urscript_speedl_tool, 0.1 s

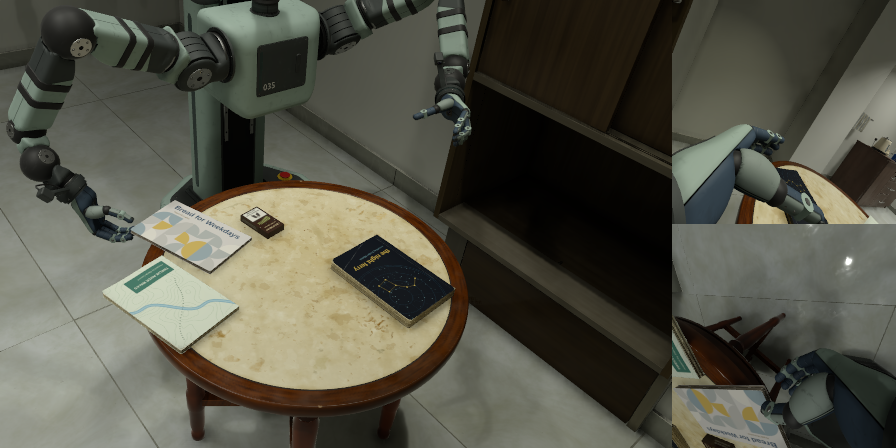R -338 794 967, 99 9 -14, -9 100 1, 27, tips 13 19 104, 18 59 105, 4 59 105, -10 59 102. L 263 583 1113, -69 13 -71, -71 7 70, 81, tips 13 10 103, 18 -89 104, 3 -89 105, -11 -90 102. Camera 1340, 6 61 79, 100 -10 0

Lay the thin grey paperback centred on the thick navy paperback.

speedl(in_tool([0.009, -0.007, 0.083, 0.00, -0.06, 0.00]), a=5) # right
rq_move(194) # right
set_thumb([0.000, 0.015, 0.000]) # right
set_index([0.000, -0.017, 0.000]) # right
set_middle([0.000, -0.017, 0.000]) # right
set_ring([0.000, -0.020, 0.000]) # right
speedl(in_tool([0.000, 0.000, 0.000, 0.00, 0.00, 0.00]), a=5) # left
rq_move(0) # left
set_thumb([0.000, 0.000, 0.000]) # left
set_index([0.000, 0.000, 0.000]) # left
set_middle([0.000, 0.000, 0.000]) # left
set_ring([0.000, 0.000, 0.000]) # left
